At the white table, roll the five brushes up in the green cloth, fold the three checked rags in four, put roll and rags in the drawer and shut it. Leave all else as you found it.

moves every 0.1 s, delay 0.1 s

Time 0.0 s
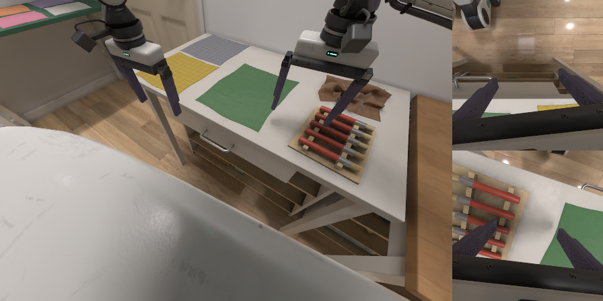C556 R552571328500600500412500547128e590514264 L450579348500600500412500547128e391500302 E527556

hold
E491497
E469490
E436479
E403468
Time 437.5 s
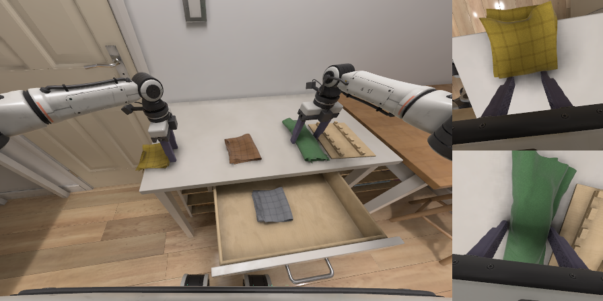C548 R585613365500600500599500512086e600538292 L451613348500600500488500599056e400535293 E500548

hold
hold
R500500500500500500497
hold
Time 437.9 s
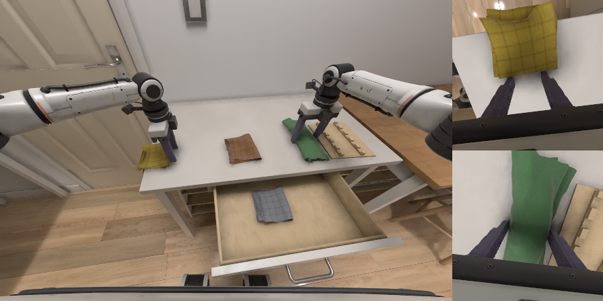C548 R585613365500600500599500512080e599538292 L451613348500600500488500599056e400535293 E500548

R500500500500500500497
hold
R500500500500500500497
hold
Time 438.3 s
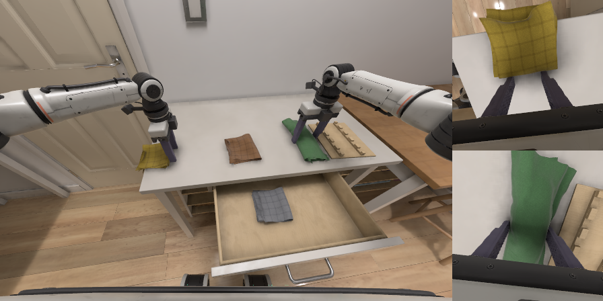C548 R585613365500600500599500512073e599538292 L451613348500600500488500599056e400535293 E500548

R500500500500500500497
hold
R500500500500500500497
hold
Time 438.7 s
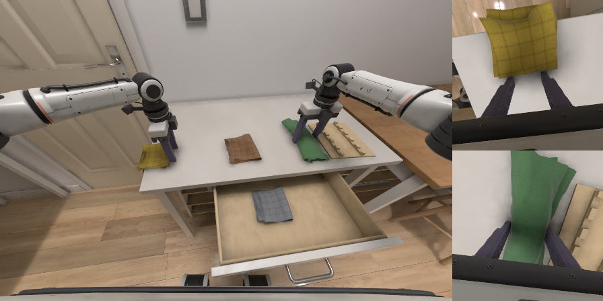C548 R585613365500600500599500512068e599538292 L451613348500600500488500599056e400535293 E500548

R500500500500500500497
hold
R500500500500500500497
hold
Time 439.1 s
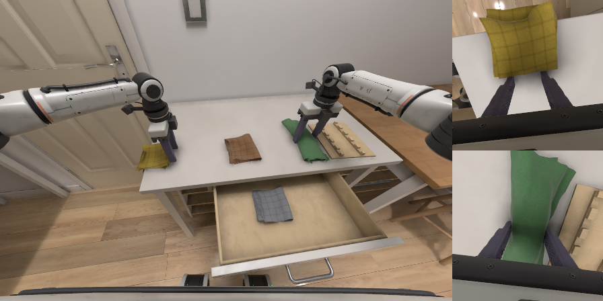C548 R585613365500600500599500512062e599538292 L451613348500600500488500599056e400535293 E500548

R500500500500500500497
hold
R500500500500500500497
hold
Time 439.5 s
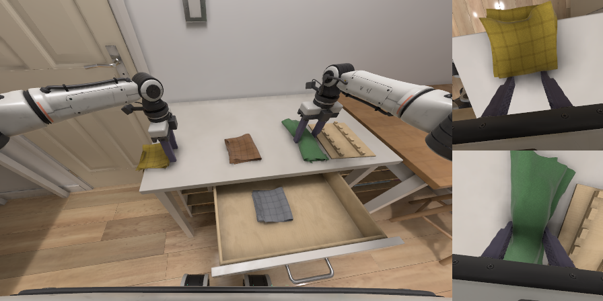C548 R585613365500600500599500512056e599538292 L451613348500600500488500599056e400535293 E500548

R500500500500500500497
hold
R500500500500500500497
hold
